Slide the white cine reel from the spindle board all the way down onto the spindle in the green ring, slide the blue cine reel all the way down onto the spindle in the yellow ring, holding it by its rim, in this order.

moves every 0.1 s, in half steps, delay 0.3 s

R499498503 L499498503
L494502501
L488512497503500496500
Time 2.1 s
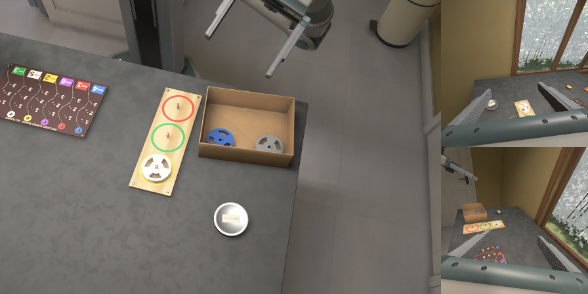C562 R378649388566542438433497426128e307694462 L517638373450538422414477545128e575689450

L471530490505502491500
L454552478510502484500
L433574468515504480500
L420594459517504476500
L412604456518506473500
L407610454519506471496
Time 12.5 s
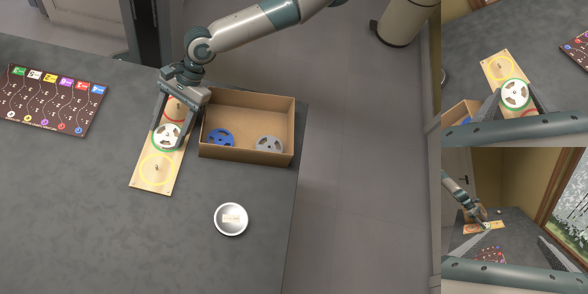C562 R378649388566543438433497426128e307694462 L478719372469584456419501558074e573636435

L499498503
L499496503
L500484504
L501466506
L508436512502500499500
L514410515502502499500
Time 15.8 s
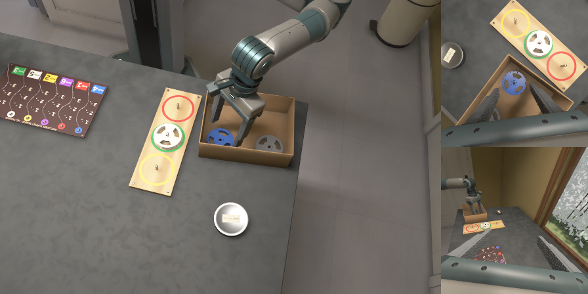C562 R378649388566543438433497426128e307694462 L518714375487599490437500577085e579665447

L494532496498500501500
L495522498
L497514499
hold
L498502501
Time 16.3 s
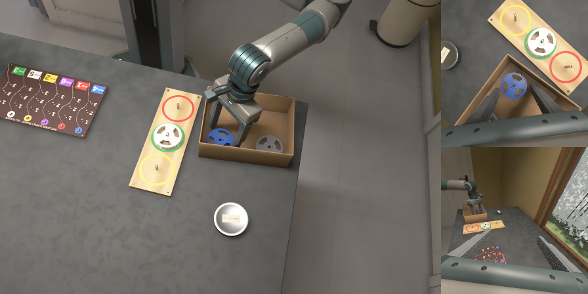C562 R378649388566543438433497426128e307694462 L517720374487599490437500577085e579663446

hold
hold
L500498504500500500460
L500498504500500500460
L500498504500500500460
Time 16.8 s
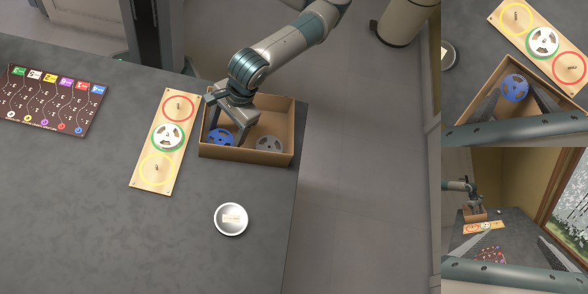C562 R378649388566543438433497426128e307694462 L516722373486598489437500577085e579663446

L500496504499500498490
L501494506499500498490
L503488507500500500490
L507476510
L507454510
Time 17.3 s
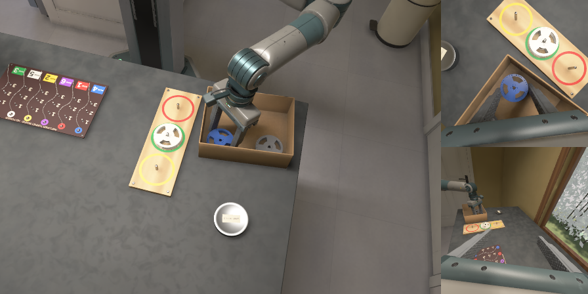C562 R378649388566543438433497426128e307694462 L516722373486598489437500577074e579663446

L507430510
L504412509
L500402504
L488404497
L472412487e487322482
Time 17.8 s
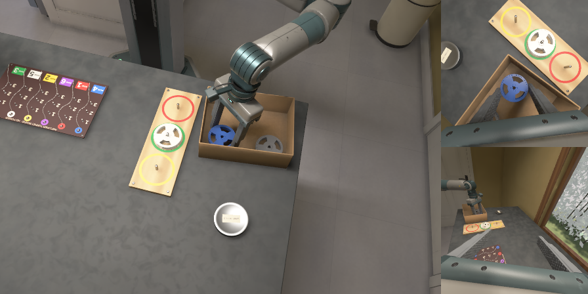C562 R378649388566543438433497426128e307694462 L517717374486598489437500577074e579665447

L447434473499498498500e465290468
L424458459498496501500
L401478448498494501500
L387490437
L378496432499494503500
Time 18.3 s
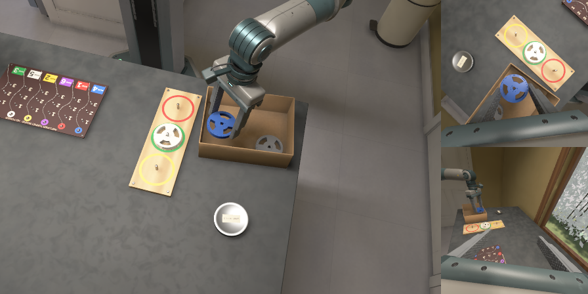C562 R378649388566543438433497426128e307694462 L514700373487599490437500577074e578641444

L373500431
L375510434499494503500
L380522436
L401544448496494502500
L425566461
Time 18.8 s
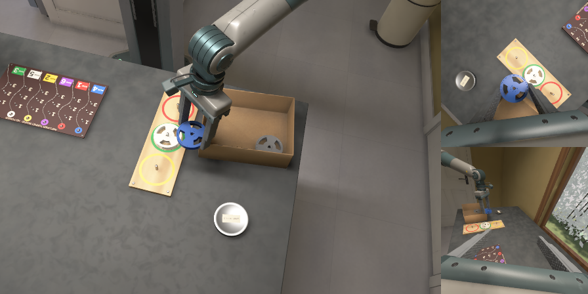C562 R378649388566543438433497426128e307694462 L495697361488599489434500575074e560611429

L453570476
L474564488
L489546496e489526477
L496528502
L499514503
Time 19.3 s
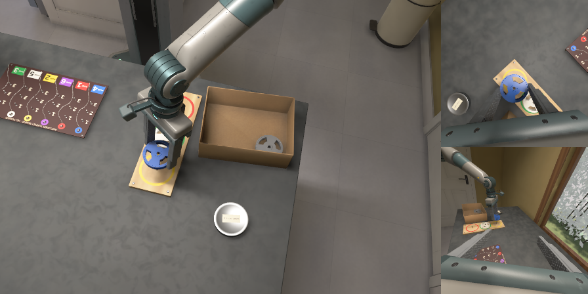C562 R378649388566543438433497426128e307694461 L477706351488599488431501573074e541606415

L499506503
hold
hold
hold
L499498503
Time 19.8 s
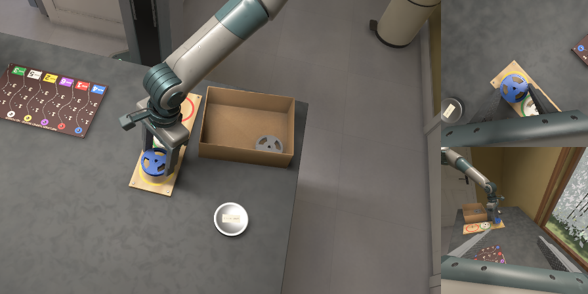C562 R378649388566543438433497426128e307694461 L476712351488598488431500573074e540609412

L498502501
L498506501
L496510500
L496510500
L496510502
L499508503
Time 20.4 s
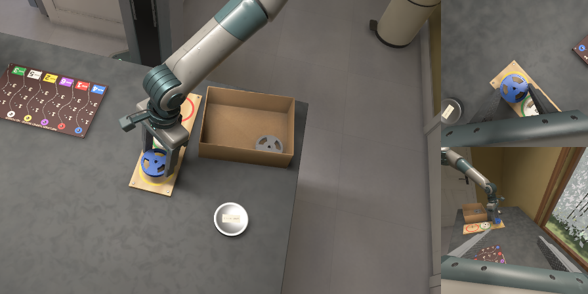C562 R378649388566543438433497426128e307694462 L475713351488598488431500573074e540610412

L499508503
L499508503
L499508503
L499508503
L499512503
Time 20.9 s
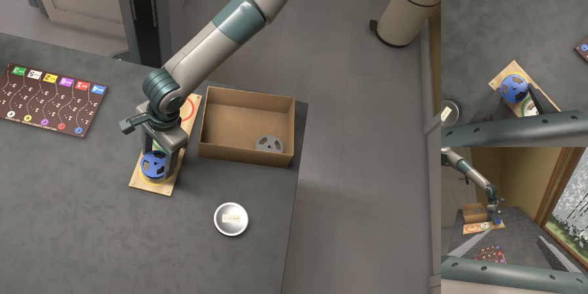C562 R378649388566543438433497426128e307694461 L475715350488598488431500573074e539610411

L498514501
L499510503
L499508503
L499508503
L499510503
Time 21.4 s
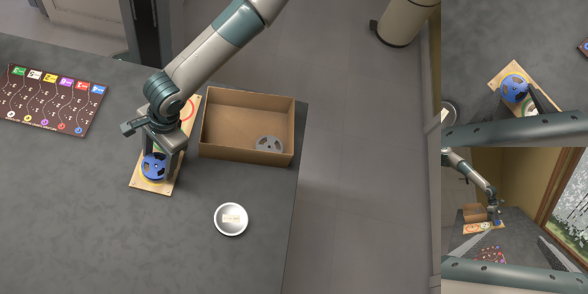C562 R378649388566543438433497426128e307694462 L475718350488598488431501573074e539611410

L499510503
L499508503
L499506503
hold
hold
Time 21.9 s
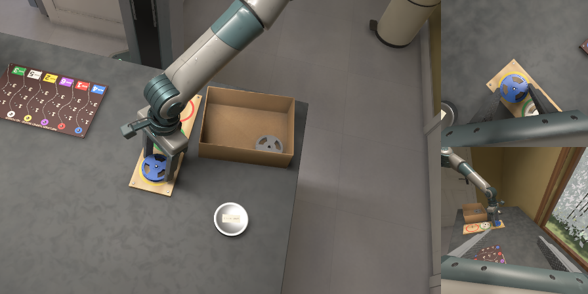C562 R378649388566543438433497426128e307694462 L475720350488598488431501573074e538612409

L499500503500500500526
hold
hold
hold
hold
L497492504
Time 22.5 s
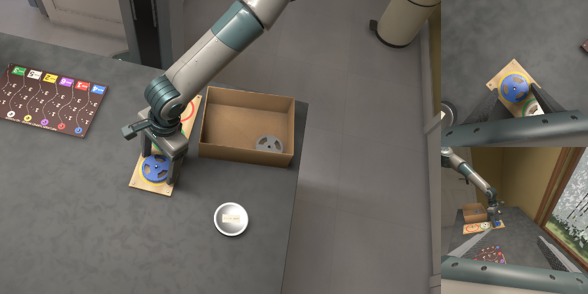C562 R378649388566543438433497426128e307694462 L475720350487598488431500573100e538612409

L498482505
L501458506
L503430510
L506408522
L507392537500500500508
L511390559
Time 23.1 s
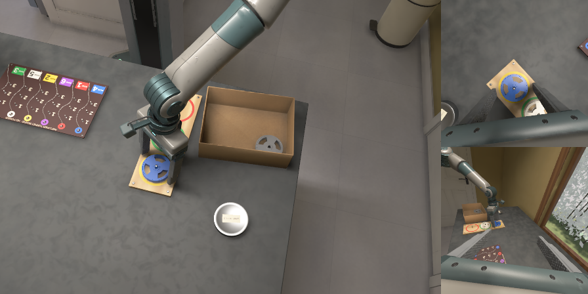C562 R378649388566543438433497426128e307694462 L475718350487598488431500573100e539612410

L513392578502500499520e548468563
L515406586
L513420582502500499508
L510440566
L507456547
